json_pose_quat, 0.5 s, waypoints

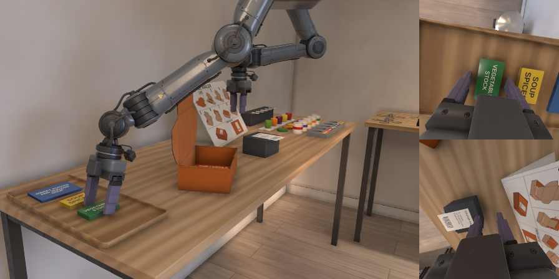R 177 -159 178, 0 -1 -100, 85 -53 1, 34. L 482 505 24, 14 26 -96, 88 -48 0, 73. Base. Camera 93 1259 402, 14 -96 -24, -99 -14 2
{"right": {"position": [0.177, -0.159, 0.178], "rotation": [0.003, 0.876, 0.482, -0.001], "gripper": 0.034}, "left": {"position": [0.482, 0.505, 0.024], "rotation": [0.075, -0.851, -0.504, -0.128], "gripper": 0.073}, "base": [0.000, 0.000, 0.000]}

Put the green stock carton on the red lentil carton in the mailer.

{"right": {"position": [0.176, -0.159, 0.178], "rotation": [0.004, 0.876, 0.482, 0.001]}, "left": {"position": [0.482, 0.505, 0.023], "gripper": 0.047}}
